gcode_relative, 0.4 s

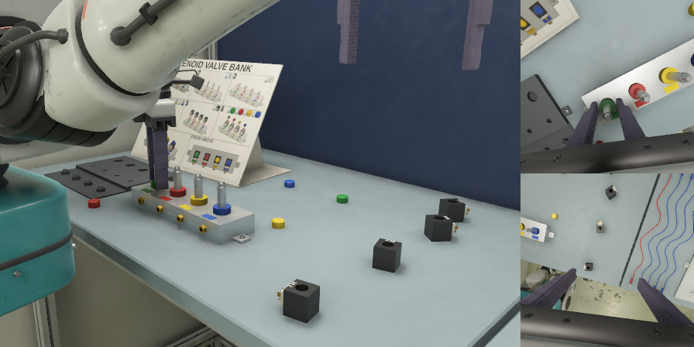R 360 -420 309, 0 0 -100, 0 -100 0, 128. L 462 113 40, 0 0 -100, -47 -88 0, 39. Base. Camera -188 -635 339, 77 58 -28, 60 -80 1

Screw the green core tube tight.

T2 G91 G1 X-0.3 Y-0.1 Z0.0 A0.3 B-0.3 C46.2 S38.7
